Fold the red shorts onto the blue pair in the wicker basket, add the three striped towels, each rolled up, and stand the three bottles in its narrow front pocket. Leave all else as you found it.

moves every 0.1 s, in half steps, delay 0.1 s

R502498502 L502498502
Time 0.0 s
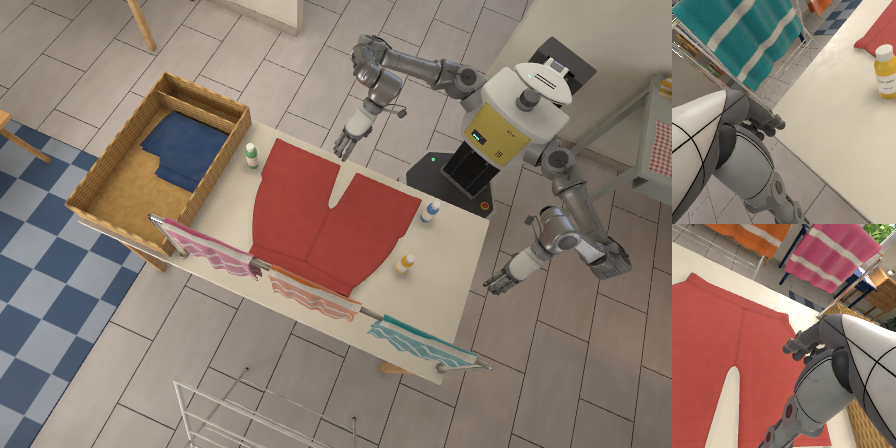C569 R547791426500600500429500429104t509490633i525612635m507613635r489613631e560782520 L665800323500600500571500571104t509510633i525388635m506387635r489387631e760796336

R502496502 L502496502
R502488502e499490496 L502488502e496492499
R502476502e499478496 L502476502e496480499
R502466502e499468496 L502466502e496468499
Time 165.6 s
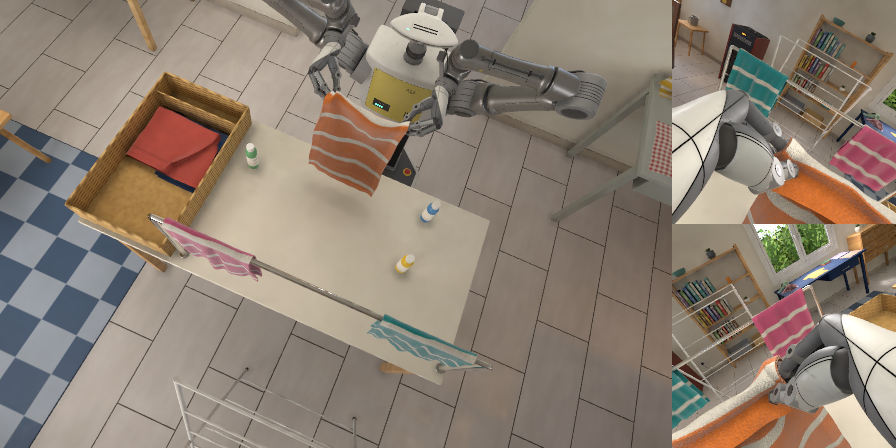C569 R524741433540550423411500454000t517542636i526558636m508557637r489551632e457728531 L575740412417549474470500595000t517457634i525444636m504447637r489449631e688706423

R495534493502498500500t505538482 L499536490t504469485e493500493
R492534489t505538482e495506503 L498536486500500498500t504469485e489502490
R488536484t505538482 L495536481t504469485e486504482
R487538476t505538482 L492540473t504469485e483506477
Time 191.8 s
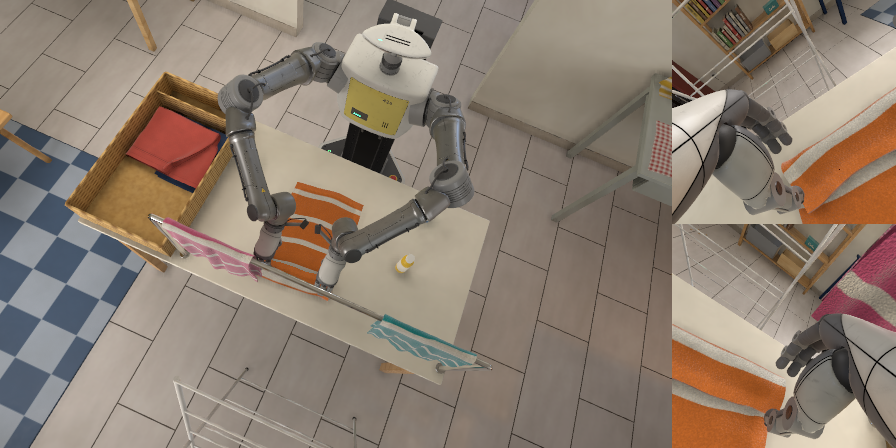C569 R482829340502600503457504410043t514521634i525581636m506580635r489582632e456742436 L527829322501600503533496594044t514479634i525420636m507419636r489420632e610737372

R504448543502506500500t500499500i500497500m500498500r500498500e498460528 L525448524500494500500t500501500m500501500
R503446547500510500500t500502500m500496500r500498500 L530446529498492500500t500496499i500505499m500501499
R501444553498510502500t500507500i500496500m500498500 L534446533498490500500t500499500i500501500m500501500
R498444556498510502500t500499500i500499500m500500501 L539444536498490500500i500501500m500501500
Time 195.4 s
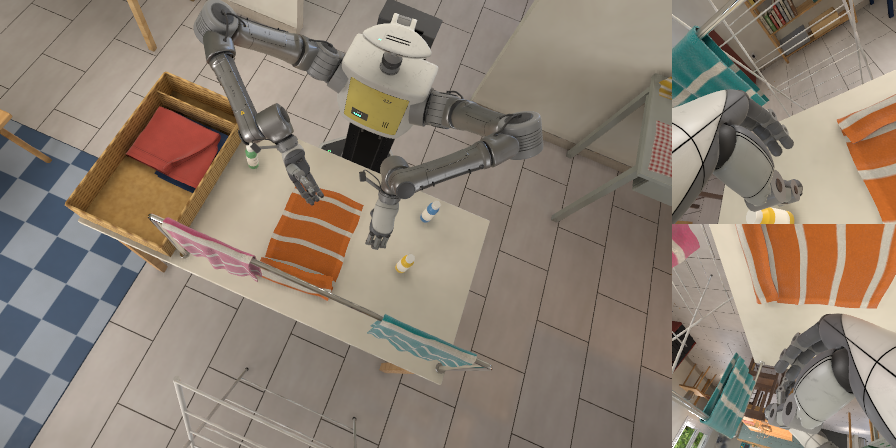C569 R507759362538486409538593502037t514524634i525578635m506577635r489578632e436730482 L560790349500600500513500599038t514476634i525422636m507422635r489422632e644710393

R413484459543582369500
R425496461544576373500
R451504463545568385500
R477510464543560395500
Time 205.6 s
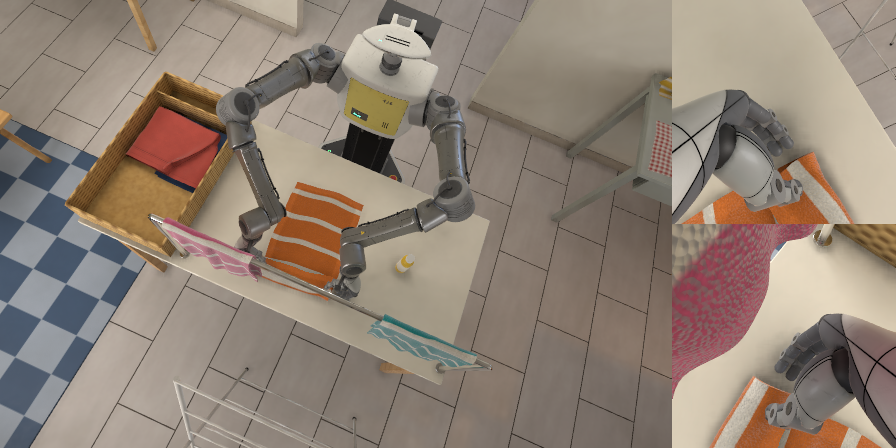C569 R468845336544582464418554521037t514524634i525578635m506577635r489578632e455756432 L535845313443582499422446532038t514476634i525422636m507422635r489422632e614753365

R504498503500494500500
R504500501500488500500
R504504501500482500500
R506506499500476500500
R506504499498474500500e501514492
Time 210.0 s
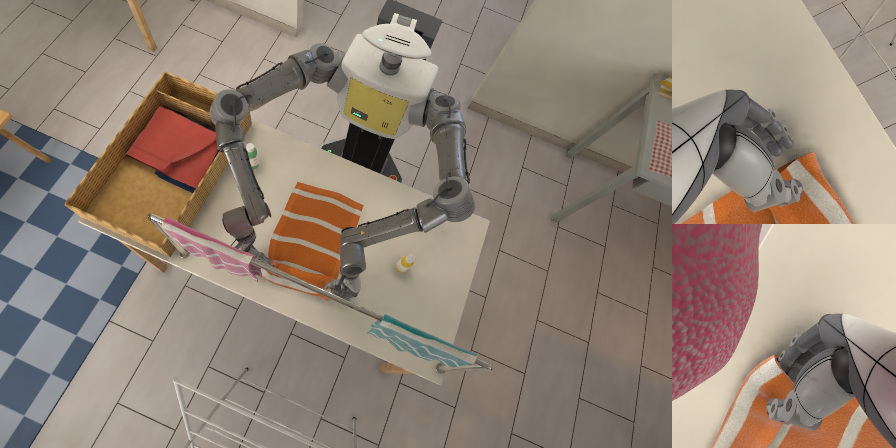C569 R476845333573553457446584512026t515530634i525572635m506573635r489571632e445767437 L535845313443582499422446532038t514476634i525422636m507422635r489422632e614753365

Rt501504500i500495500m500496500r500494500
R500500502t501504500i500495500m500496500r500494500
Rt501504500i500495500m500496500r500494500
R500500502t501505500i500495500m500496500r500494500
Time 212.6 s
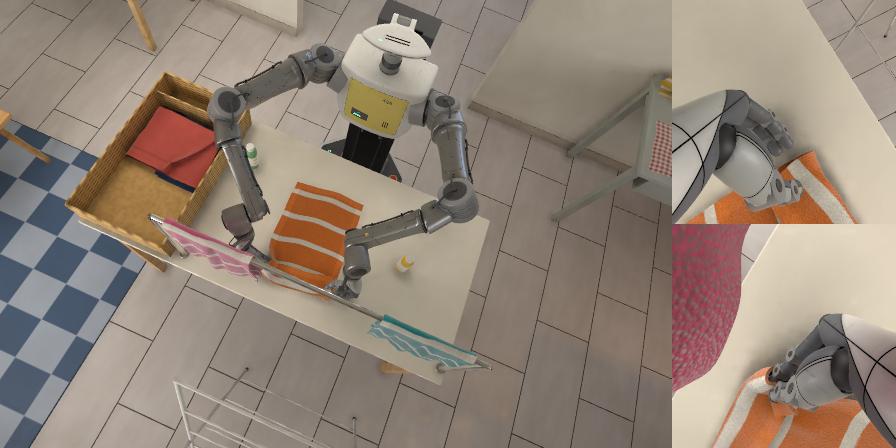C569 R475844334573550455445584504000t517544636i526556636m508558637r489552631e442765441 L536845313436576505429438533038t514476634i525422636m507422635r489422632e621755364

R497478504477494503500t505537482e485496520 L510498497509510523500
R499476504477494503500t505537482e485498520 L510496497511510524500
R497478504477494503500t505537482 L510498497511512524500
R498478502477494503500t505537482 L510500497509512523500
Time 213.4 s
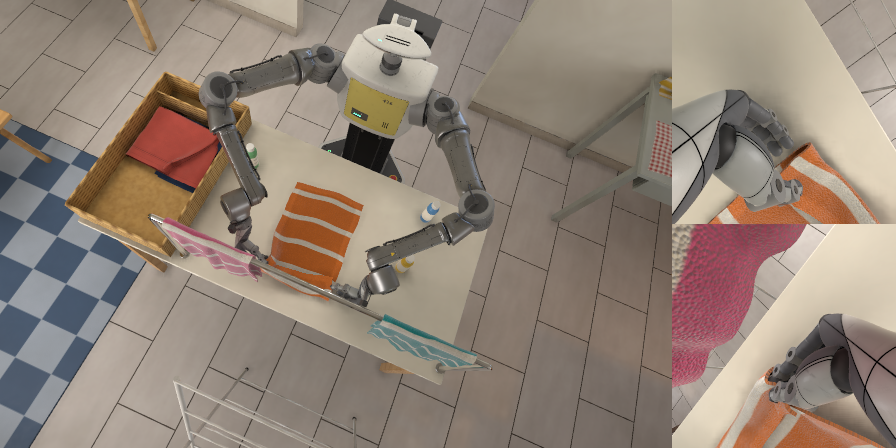C569 R474834334576539448442577472000t517544636i526556636m508557637r489552631e436762450 L539844312416549525459414531038t514476634i525422636m507422635r489422632e636767363

Rt505537482 L502498502
R502498502t505537482
Rt505537482
Rt505537482
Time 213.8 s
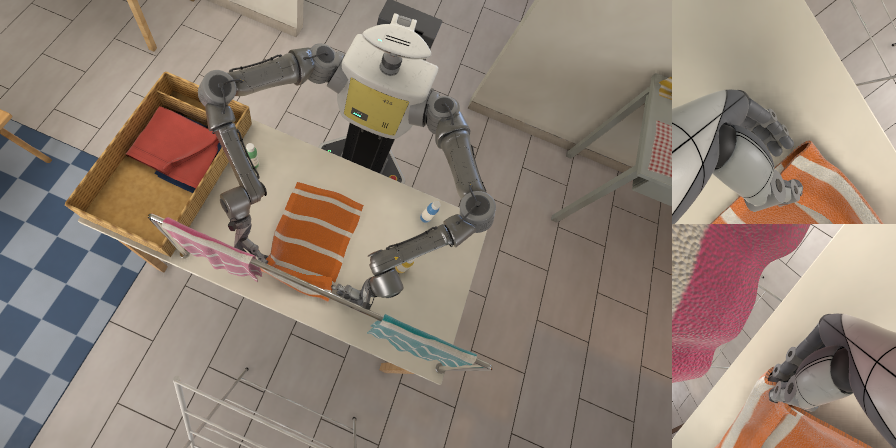C569 R474834334576538447442576470000t517544636i526556636m508557637r489552631e436762451 L539844312416547526461413531038t514476634i525422636m507422635r489422632e637768363

Rt505537482
Rt505537482
Rt505537482 L500498502500502500500
Rt505537482 L498500500502504498500
Rt505537482 L496502497503508496500
Rt505537482 L492502497505512495500
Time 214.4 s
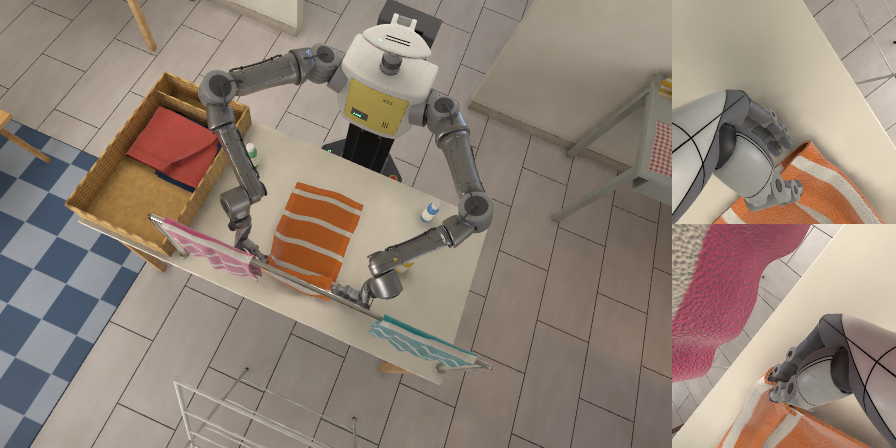C569 R474834334576538447442576470000t517544636i526556636m508557637r489552631e436762451 L538844312417548530461413531038t514476634i525422636m507422635r489422632e635769362

Rt505537482 L490502497507514495500
Rt505537482 L490504499507516493500
Rt505537482 L488504498505516493500
Rt505537482 L488502500505514495500
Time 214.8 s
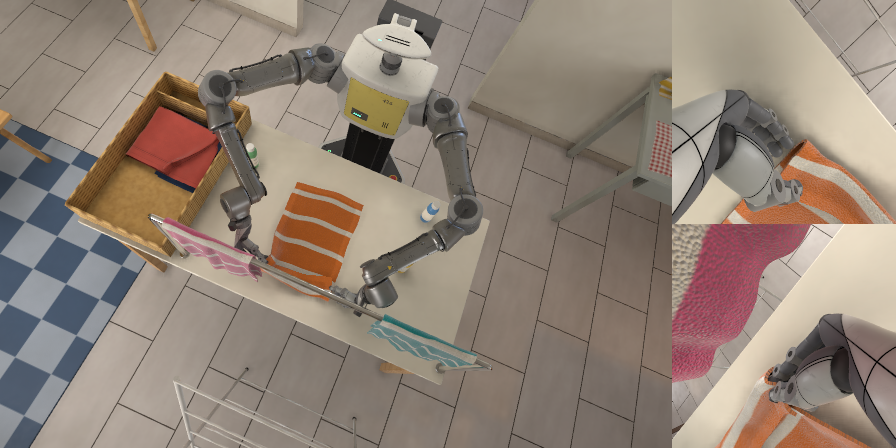C569 R474834334576538447442576470000t517544636i526556636m508557637r489552631e436762451 L536845311424550542460414531036t514476634i525422636m507424635r489422632e626773361

Rt505537482 L488502502505510497500
Rt505537482 L487502504502506498500m500497501
Rt505537482 L487500506
Rt505537482 L489500505498500502500m500495501
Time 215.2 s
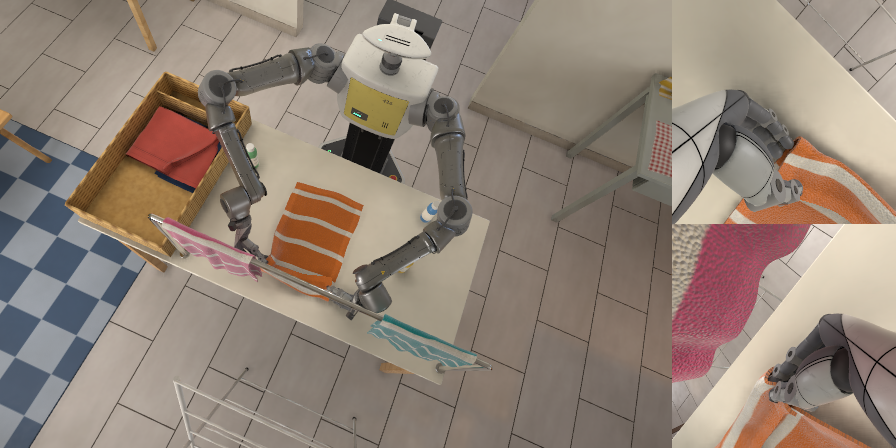C569 R474834334576538447442576470000t517544636i526556636m508557637r489552631e436762451 L534845312427551547460414531036t514476634i525422636m506425635r489422632e621775361

Rt505537482 L490500503495500503500
Rt505537482 L492500501493500507500m500495501
Rt505537482 L492500497491500509500m500495501
Rt505537482 L493498493488500510500m500494502
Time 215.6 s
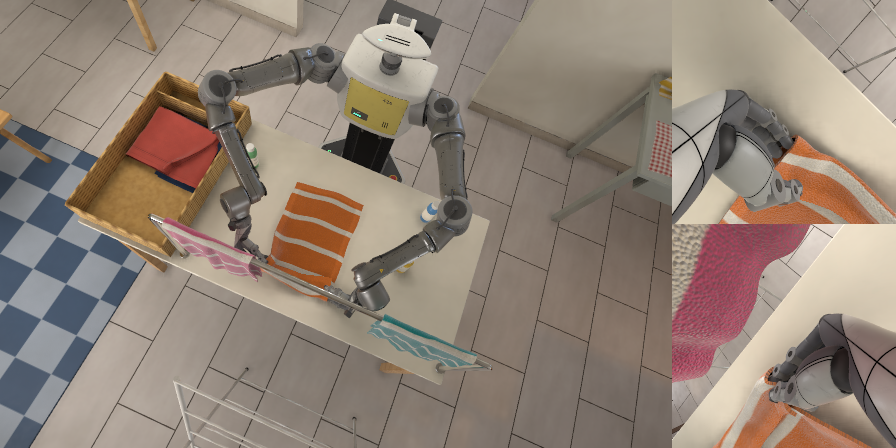C569 R474834334576538447442576470000t517544636i526556636m508557637r489552631e436762451 L532845311426550545463414536036t514476634i525422636m506425635r489422632e622775361

Rt505537482 L493498493488500512500m501494502
Rt505537482 L495498493486500512500m501494501e514500502
Rt505537482 L495498495484500512500
Rt505537482 L495498495482498514500
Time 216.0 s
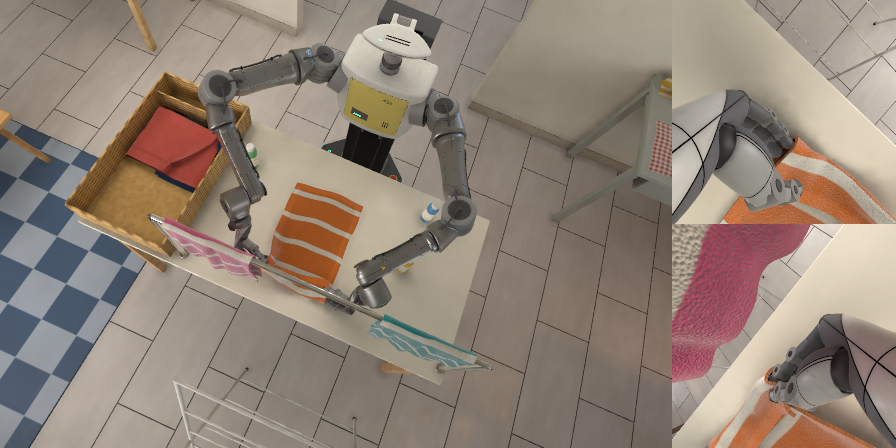C569 R474834334576538447442576470000t517544636i526556636m508557637r489552631e436762451 L530845309422548540470416545037t514476634i525422636m507422635r489422632e625774361

Rt505537482 L494498497482498514500
Rt505537482 L496498499486500512500
Rt505537482 L498498500491500509500
Rt505537482 Lr500499499
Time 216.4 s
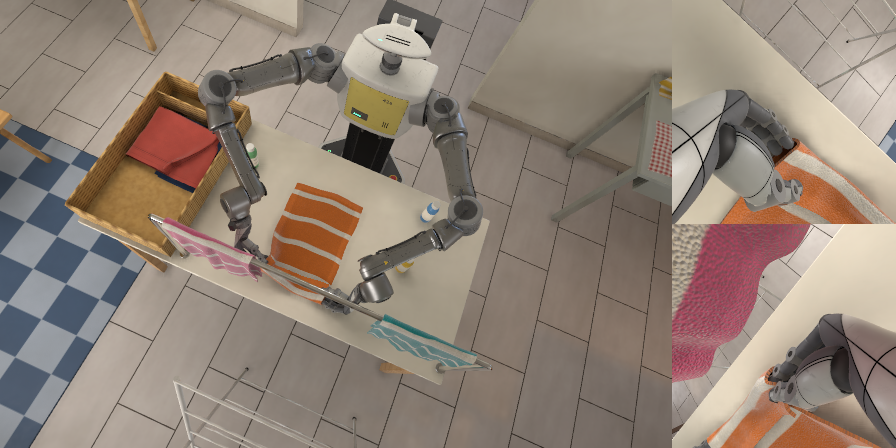C569 R474834334576538447442576470000t517544636i526556636m508557637r489552631e436762451 L529844308418546535477419553039t514476634i525422636m507420636r489423632e630774361

Rt505537482 Lm500499500r500498499
Rt505537482 Lm500500501
Rt505537482 Lm500501500
Rt505537482 L502500502502498500500
Rt505537482 L500500502504496499500m500502499r500497501
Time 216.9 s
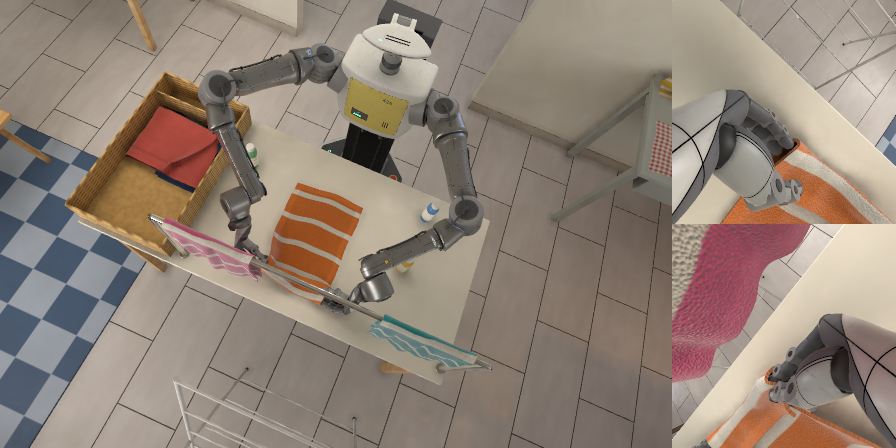C569 R474834334576538447442576470000t517544636i526556636m508557637r489552631e436762451 L529844308418546534477418553038t514476634i525422636m507420636r489423630e630773361

Rt505537482 L498502502508494497500
Rt505537482 L495502503513492496500m500502500
Rt505537482 L491502505515492496500r499497501
Rt505537482 L489502507
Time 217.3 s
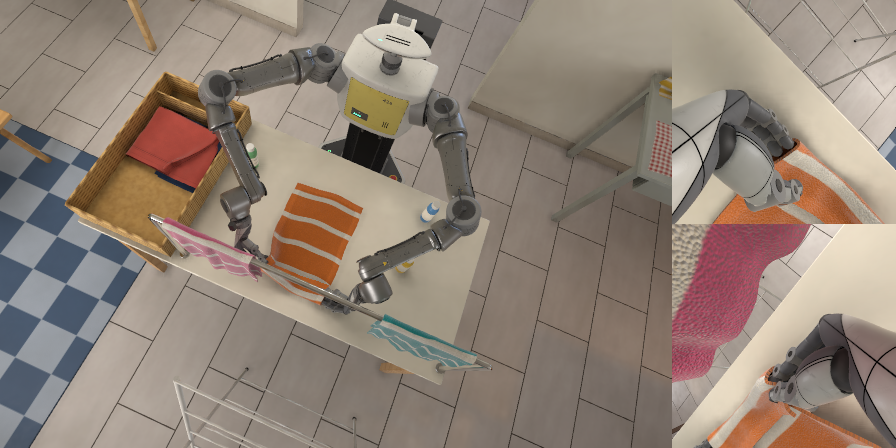C569 R474834334576538447442576470000t517544636i526556636m508557637r489552631e436762451 L528844308418546534471415545037t514476634i525422636m507422636r489423631e627774361

Rt505537482 L489502508502498500500
Rt505537482 L489500508r499496501
Rt505537482 L487500508500500502500
Rt505537482 L489500507497500504500
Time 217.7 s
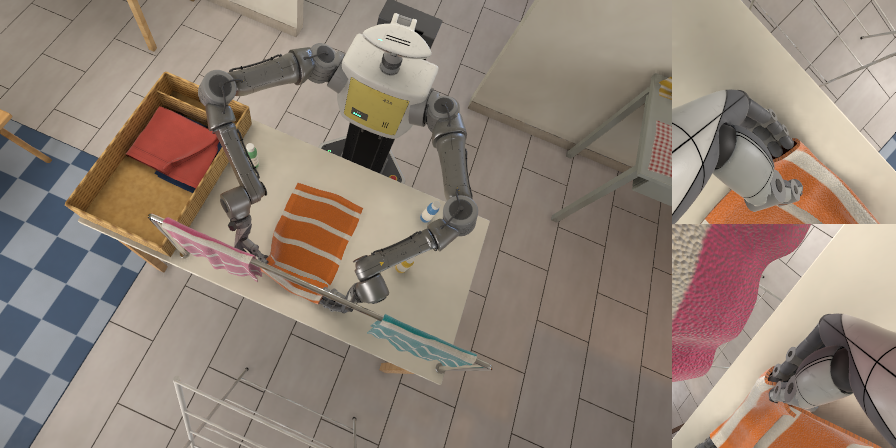C569 R474834334576538447442576470000t517544636i526556636m508557637r489552631e436762451 L526845309418546533471415544037t514476634i525422636m507423636r488423632e625774361

Rt505537482 L489500505493502507500
Rt505537482 L492500501491502509500
Rt505537482 L492500497489502508500r500495500
Rt505537482 L493498495489502508500
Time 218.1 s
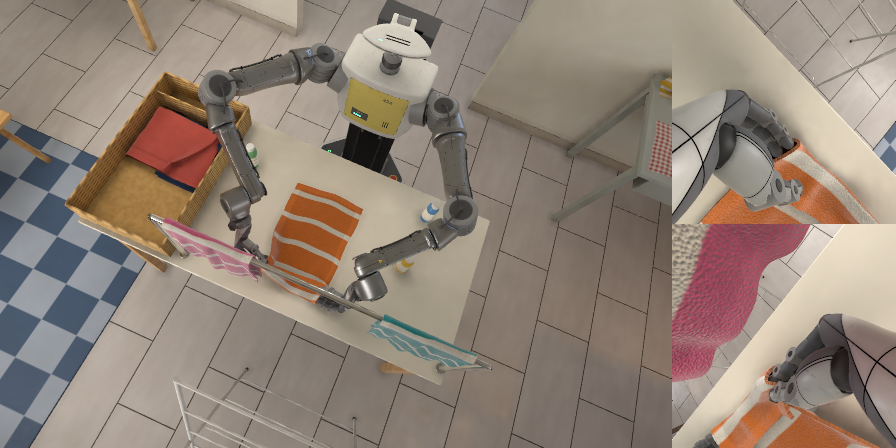C569 R474834334576538447442576470000t517544636i526556636m508557637r489552631e436762451 L523844308416544532475417550037t514476634i525422636m507423636r488423631e626774361

Rt505537482 L493498493489502508500r501494500
Rt505537482 L495498493491500509500
Rt505537482 L497500495493500507500
Rt505537482 L498500500r500495501
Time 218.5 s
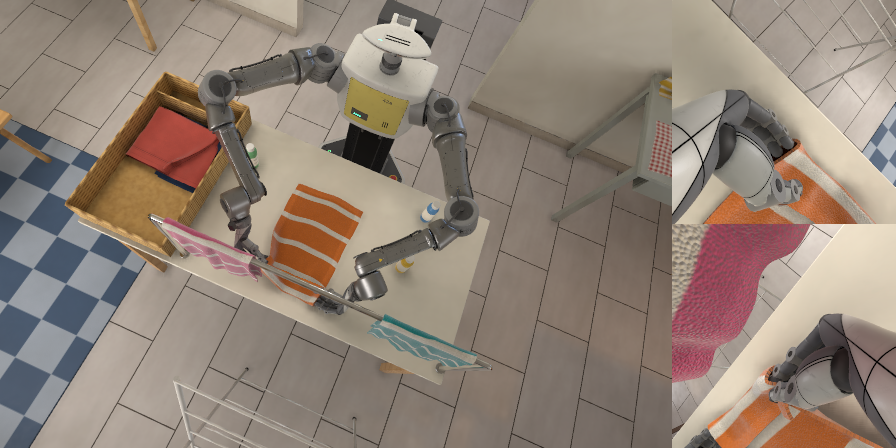C569 R474834334576538447442576470000t517544636i526556636m508557637r489552631e436762451 L522844307414542530479419555037t514476634i525422636m507423636r489422631e627775361

Rt505537482
Rt505537482
Rt505537482
Rt505537482 L504500501502500500500
Rt505537482 L510502499504500499500
Rt505537482 L519504497507500497500e492506499
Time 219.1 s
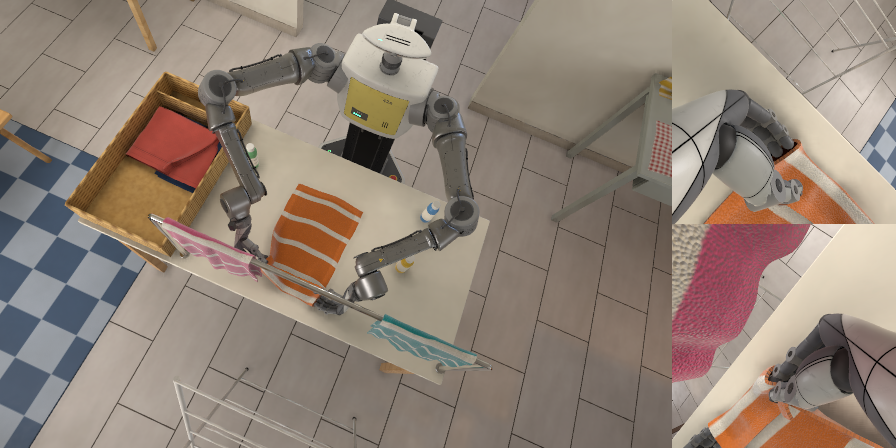C569 R474834334576538447442576470000t517544636i526556636m508557637r489552631e436762451 L522844306415542530479419555037t514476634i525422636m507423636r489421632e627775361

Rt505537482 L527502496511500493500
Rt505537482 L529502498516498490500r499495501
Rt505537482 L520500503516496490500
Rt505537482 L511496508518496488500r498496500
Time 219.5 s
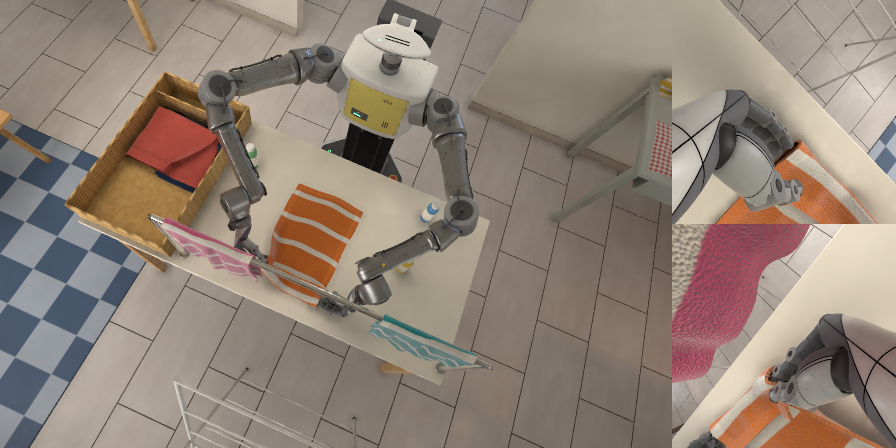C569 R474834334576538447442576470000t517544636i526556636m508557637r489552631e436762451 L527844305417544533473416547037t514476634i525422636m507423636r489422632e626774361

Rt505537482 L506488513518492486500
Rt505537482 L504480517518488486500
Rt505537482 L501476520518488486500r500502500
Rt505537482 L499482520516490488500r501503500
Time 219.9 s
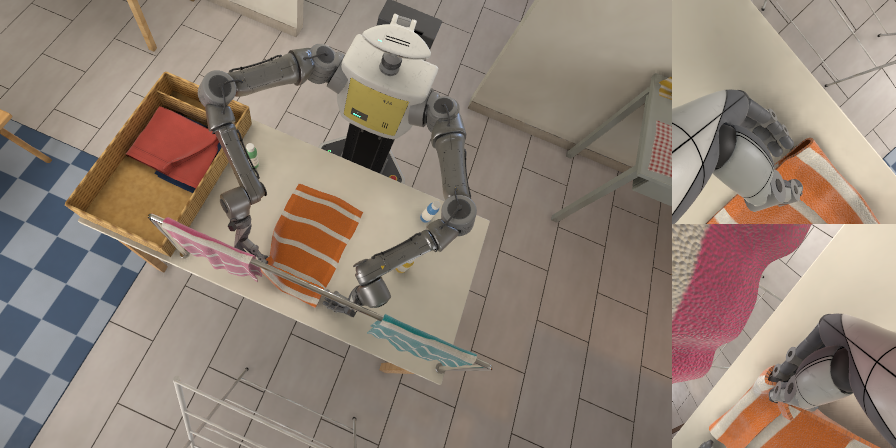C569 R474834334576538447442576470000t517544636i526556636m508557637r489552631e436762451 L529842308419548533462413532037t514476634i525422636m507423636r488418632e623771361

Rt505537482 L495490520511494492500r501503500
Rt505537482 L491498519507496493500
Rt505537482 L485500520505498495500
Rt505537482 L480500523503498496500
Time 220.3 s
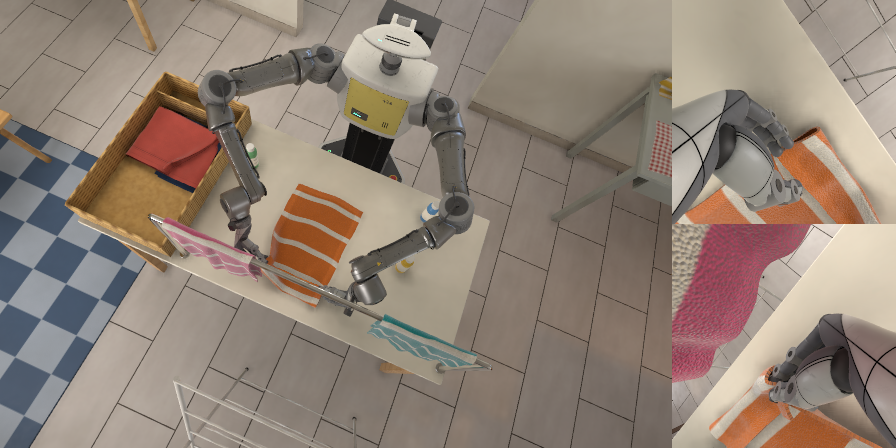C569 R474834334576538447442576470000t517544636i526556636m508557637r489552631e436762451 L527841312420551533455414523037t514476634i525422636m507423636r489421632e620769361

Rt505537482 L479502523503498496500
Rt505537482 L477504519503498496500
Rt505537482 L478506513503498496500e463502503
Rt505537482 L481506507e465508501
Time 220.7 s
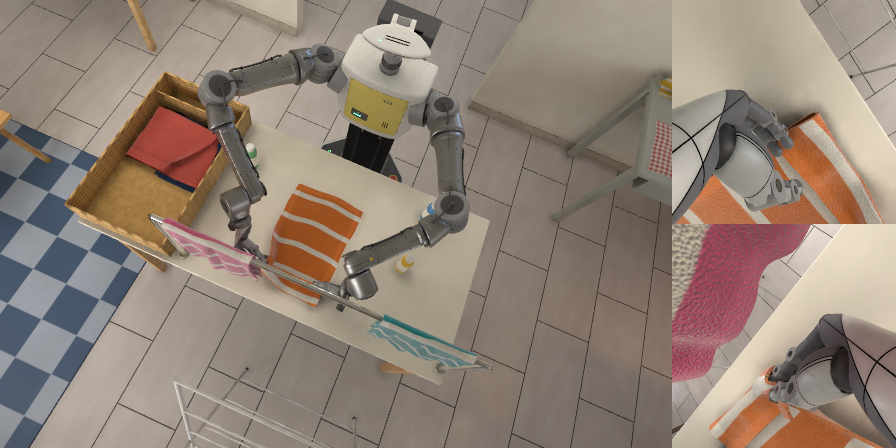C569 R474834334576538447442576470000t517544636i526556636m508557637r489552631e436762451 L522842316421552533452415521037t514476634i525422636m507423636r489421632e615768362

Rt505537482 L486506502e472516500
Rt505537482 L492506499
Rt505537482
Rt505537482
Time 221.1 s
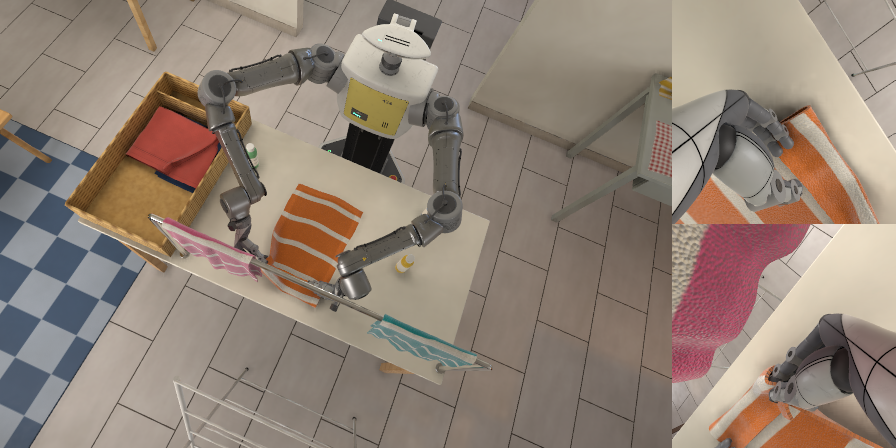C569 R474834334576538447442576470000t517544636i526556636m508557637r489552631e436762451 L519844316422553533452415520037t514476634i525422636m507423636r489421632e612770362

Rt505537482 L502498502
Rt505537482
Rt505537482 L500498500
Rt505537482 L501498496m499499499
Rt505537482 L499498494
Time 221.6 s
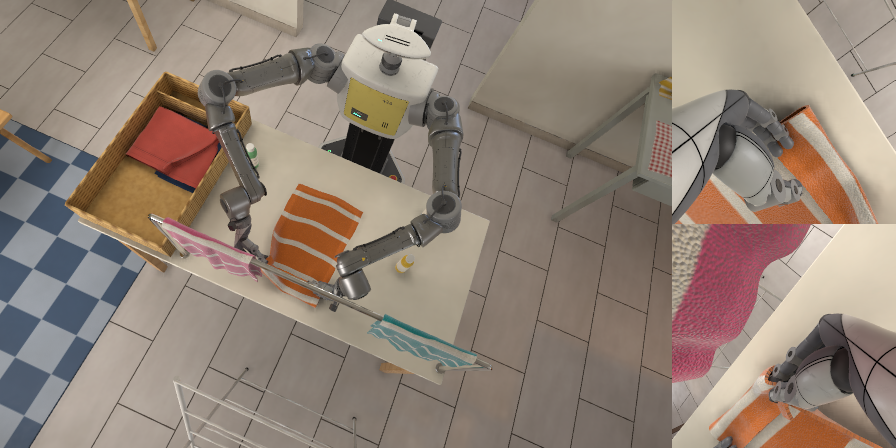C569 R474834334576538447442576470000t517544636i526556636m508557637r489552631e436762451 L519843315421553533452415520037t514476634i525422636m506423635r489421632e611770362

Rt505537482 L497498490
Rt505537482 L496498487
Rt505537482 L494498487500498500500m501499501
Rt505537482 L494496487
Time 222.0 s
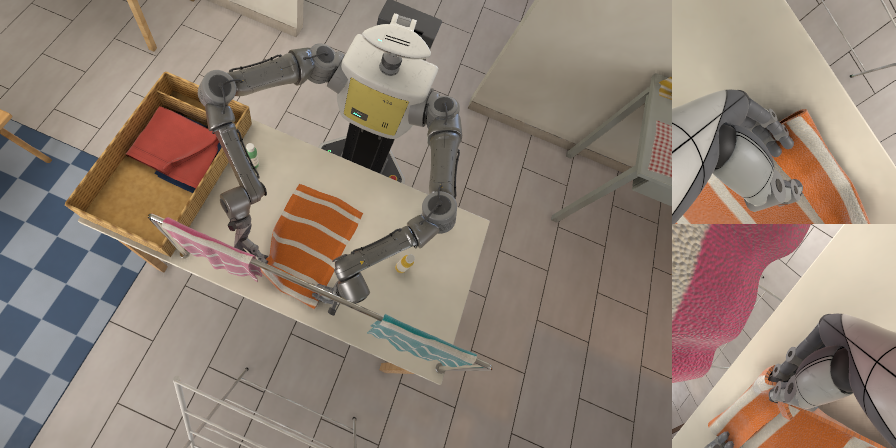C569 R474834334576538447442576470000t517544636i526556636m508557637r489552631e436762451 L517843312421553532451415520037t514476634i525422636m506422635r489421632e608772362

Rt505537482 L496496487500496500500
Rt505537482 L496496487
Rt505537482 L494494487498496500500
Rt505537482 L493494489
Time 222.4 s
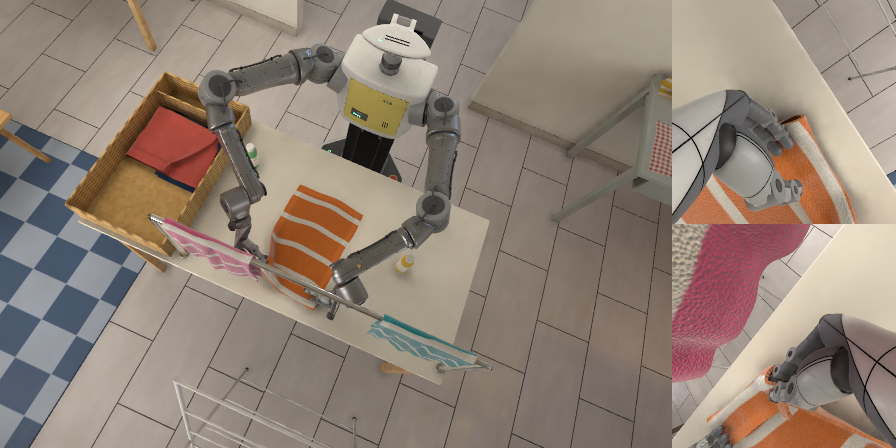C569 R474834334576538447442576470000t517544636i526556636m508557637r489552631e436762451 L516843309421553530450415519037t514476634i525422636m507422635r489421632e604774363

Rt505537482 L493492489500496500500
Rt505537482 L493494489
Rt505537482 L495494493
Rt505537482 L499496496498498500500
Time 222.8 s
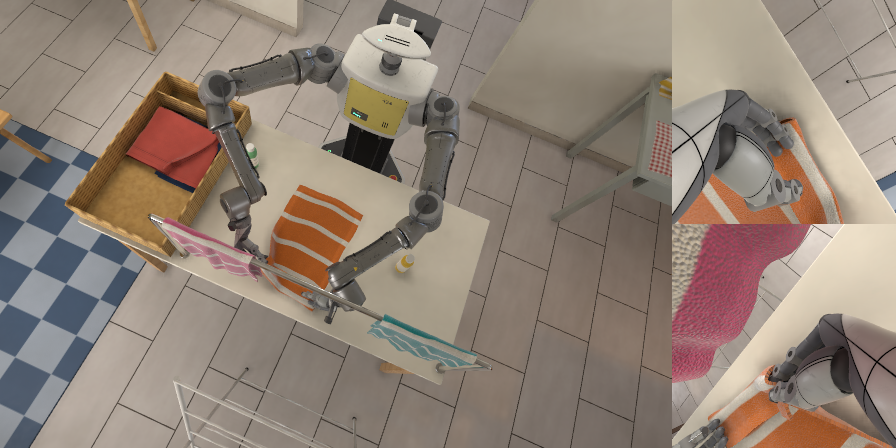C569 R474834334576538447442576470000t517544636i526556636m508557637r489552631e436762451 L514842306420553529450415517038t514476634i525422636m507422635r489421632e599775364

Rt505537482
Rt505537482
Rt505537482
Rt505537482
Rt505537482 L506496503500498502500
